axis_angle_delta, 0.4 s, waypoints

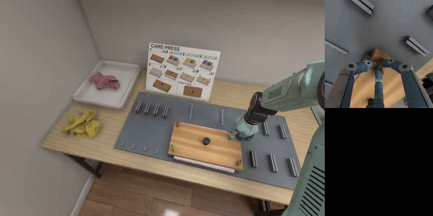R 458 -47 76, 0 -1 -100, -100 -7 0, 11, tips 0 -14 144, 12 8 145, -11 6 143. Base. Camera 44 227 738, 60 14 -79, 23 -97 0

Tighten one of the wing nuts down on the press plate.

position: 0.0 0.0 -0.1; rotation: -0.02 -0.05 1.00 1.4; gripper: 1.5; thumb: 0.0 -0.3 0.0; index: 0.3 0.1 0.0; middle: -0.2 0.1 0.0
